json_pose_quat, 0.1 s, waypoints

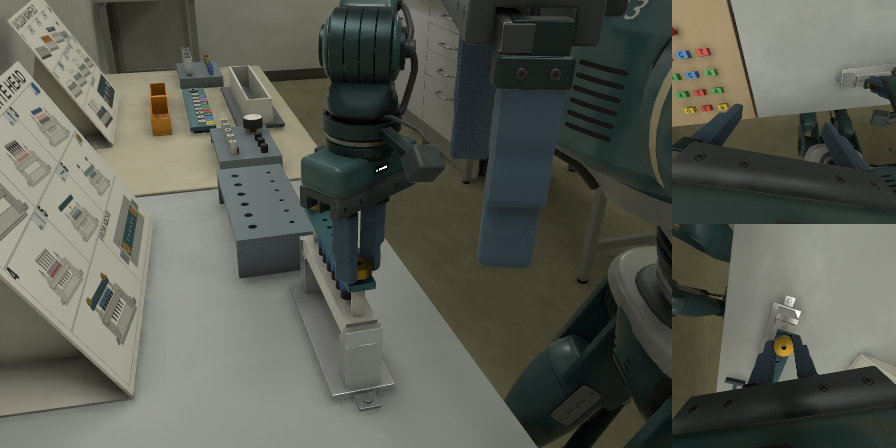R 341 106 146, 0 0 -100, 63 78 0, 24. L 273 351 341, 0 0 -100, 0 -100 0, 110. Base. Camera 324 633 458, 7 -89 -46, -100 -7 0
{"right": {"position": [0.341, 0.106, 0.146], "rotation": [0.001, 0.331, 0.944, -0.001], "gripper": 0.024}, "left": {"position": [0.273, 0.351, 0.341], "rotation": [0.000, -1.000, -0.001, 0.000], "gripper": 0.110}, "base": [0.000, 0.000, 0.000]}

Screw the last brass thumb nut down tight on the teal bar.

{"right": {"position": [0.340, 0.108, 0.147], "rotation": [0.001, 0.461, 0.888, -0.001], "gripper": 0.000}}
